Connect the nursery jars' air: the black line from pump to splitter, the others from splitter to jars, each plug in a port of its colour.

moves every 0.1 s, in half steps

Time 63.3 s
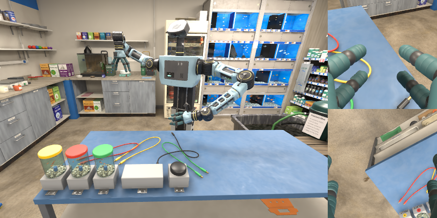C521 R419533541500600500589500455111t519434631i519566631m481566631r481434631e415500614 L514603478410532531533500594036t519526631i519474631m481473632r481527632e620539482

L514534526500572498500
L510532527500572498500
L508530525500572498500
L504530526500570498500
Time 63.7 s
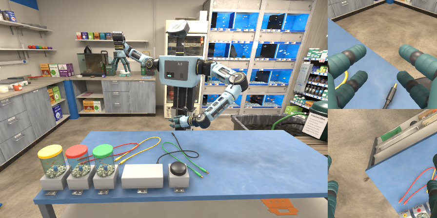C521 R419533541500600500589500455111t519434631i519566631m481566631r481434631e415500614 L516609483429532563566500575036t519526631i519474631m481473632r481527632e607541474

L503528522500566500500
L499524520500558500500
L499520518500550500500
L498516514498540500500
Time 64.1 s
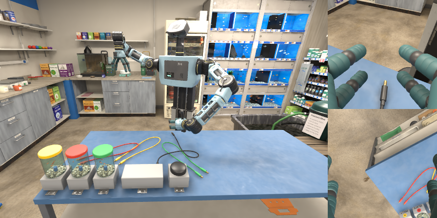C521 R418533541500600500589500455111t519434631i519566631m481566631r481434631e415500614 L517613486454532583587500549036t519526631i519474631m481473632r481527632e592544470

L498512512498530500500
hold
L501504506500510500500
hold
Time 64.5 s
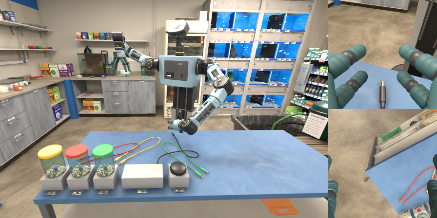C521 R418533541500600500589500455111t519434631i519566631m481566631r481434631e415500614 L517615488465533588593500537036t519526631i519474631m481473632r481527632e585546470

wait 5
L500500502
hold
hold
hold
L502510502t500494500i500506500m500507500r500494500
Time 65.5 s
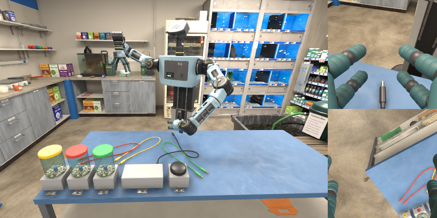C521 R418533541500600500589500455111t519434631i519566631m481566631r481434631e415500614 L517615488466532588593500536036t519526631i519474631m481473632r481527632e584546470

L503524504t500489500i500510500m500511500
L505542503500498500500t500495500i500505500m500506500r500494500
L505556503t500495500i500505500m500506500r500494500
L505562503t500499500i500501500m500502500r500496500
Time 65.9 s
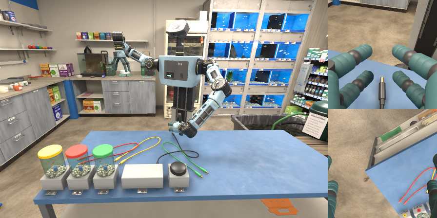C521 R418533541500600500589500455111t519434631i519566631m481566631r481434631e415500614 L517621488465532588593500537021t519519631i519481631m481481632r481520632e582550471

L503560504t500488496i500517494m500517493r500484494
L503552504t500498500i500503500m500502500r500497500
L503544504t500488495i500518492m500519492r500481492
L502532502t500504502i500495502m500494502r500504502
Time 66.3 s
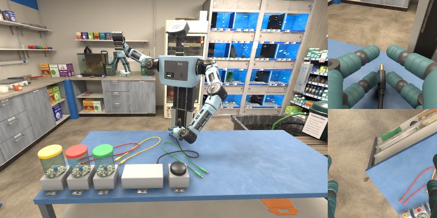C521 R418533541500600500589500455111t519434631i519566631m481566631r481434631e415500614 L517630489465532588593500537005t519511630i519490629m481491629r481511629e578557474

L502522502
Lm500490503r500508503
Lm500494502r500505502
Lm500495502r500505502
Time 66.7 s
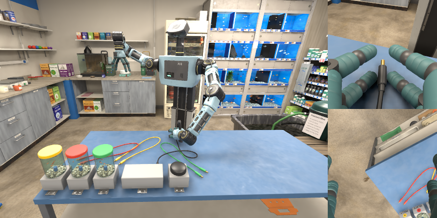C521 R418533541500600500589500455111t519434631i519566631m481566631r481434631e415500614 L517632489465532588593500537012t519515631i519486630m481486630r481514630e576558475

hold
hold
Lm500518492r500481491
Lm500520491r500480490
hold
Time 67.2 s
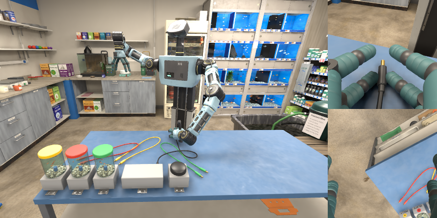C521 R418533541500600500589500455111t519434631i519566631m481566631r481434631e415500614 L517632489465532588593500537014t519515631i519485631m481488630r481511630e576559475

Lm499515493r499484492
Lm499515493r499485492
Lm499515493r499485492
Lm499515493r499485492
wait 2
L502492500
L504478499
L503454493
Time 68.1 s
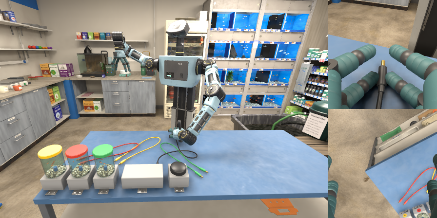C521 R418533541500600500589500455111t519434631i519566631m481566631r481434631e415500614 L517632489465532588593500537014t519515631i519485631m481489630r481511629e577558474

L503434490500496500500
L503424479500478500500
L504424471500460502500
L505434463500444502500
